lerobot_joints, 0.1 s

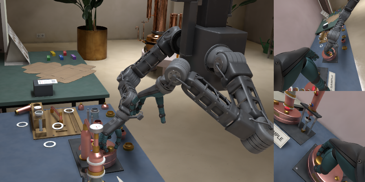R joints 45 13 -77 99 12 -82 69, 467 78 87, 0 0 -100, 99 16 0, 32, tips 15 23 124, 24 70 126, 6 71 125, -10 41 62. L joints 4 57 16 131 89 -91 -18, 390 300 332, 0 0 -100, -58 82 0, 96, tips 15 12 123, 21 -106 124, 4 -106 125, -13 -107 122. Torso joints 347. Base. Camera 839 1359 851, -33 -88 -35, -94 33 5
{"right_j1.pos": 44.6, "right_j2.pos": 13.4, "right_j3.pos": -77.0, "right_j4.pos": 98.8, "right_j5.pos": 12.3, "right_j6.pos": -82.2, "right_j7.pos": 69.4, "right_grip.pos": 34, "right_thumb_x.pos": 15.1, "right_thumb_y.pos": 23.2, "right_thumb_z.pos": 123.8, "right_index_x.pos": 23.6, "right_index_y.pos": 70.1, "right_index_z.pos": 125.5, "right_middle_x.pos": 5.8, "right_middle_y.pos": 70.8, "right_middle_z.pos": 124.8, "right_ring_x.pos": -10.0, "right_ring_y.pos": 41.4, "right_ring_z.pos": 61.7, "left_j1.pos": 4.3, "left_j2.pos": 57.4, "left_j3.pos": 16.3, "left_j4.pos": 131.0, "left_j5.pos": 88.7, "left_j6.pos": -90.6, "left_j7.pos": -17.6, "left_grip.pos": 100, "left_thumb_x.pos": 15.1, "left_thumb_y.pos": 12.0, "left_thumb_z.pos": 123.1, "left_index_x.pos": 21.1, "left_index_y.pos": -105.7, "left_index_z.pos": 124.2, "left_middle_x.pos": 4.0, "left_middle_y.pos": -106.2, "left_middle_z.pos": 125.3, "left_ring_x.pos": -12.5, "left_ring_y.pos": -106.9, "left_ring_z.pos": 121.5, "t1.pos": 346.9, "forward.pos": 0.0, "left.pos": 0.0, "turn_left.pos": 0.0}

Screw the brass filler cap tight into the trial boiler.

{"right_j1.pos": 47.3, "right_j2.pos": 18.6, "right_j3.pos": -78.3, "right_j4.pos": 100.6, "right_j5.pos": 20.9, "right_j6.pos": -69.3, "right_j7.pos": 53.0, "right_grip.pos": 35, "right_thumb_x.pos": 14.8, "right_thumb_y.pos": 23.6, "right_thumb_z.pos": 123.9, "right_index_x.pos": 23.6, "right_index_y.pos": 71.1, "right_index_z.pos": 125.5, "right_middle_x.pos": 5.8, "right_middle_y.pos": 70.9, "right_middle_z.pos": 124.7, "right_ring_x.pos": -10.0, "right_ring_y.pos": 40.8, "right_ring_z.pos": 65.1, "left_j1.pos": 4.4, "left_j2.pos": 57.5, "left_j3.pos": 16.2, "left_j4.pos": 131.0, "left_j5.pos": 88.7, "left_j6.pos": -90.6, "left_j7.pos": -17.6, "left_grip.pos": 100, "left_thumb_x.pos": 15.0, "left_thumb_y.pos": 12.0, "left_thumb_z.pos": 123.1, "left_index_x.pos": 21.1, "left_index_y.pos": -105.6, "left_index_z.pos": 124.2, "left_middle_x.pos": 4.0, "left_middle_y.pos": -106.2, "left_middle_z.pos": 125.3, "left_ring_x.pos": -12.6, "left_ring_y.pos": -106.9, "left_ring_z.pos": 121.5, "t1.pos": 346.9, "forward.pos": 0.0, "left.pos": 0.0, "turn_left.pos": 0.0}
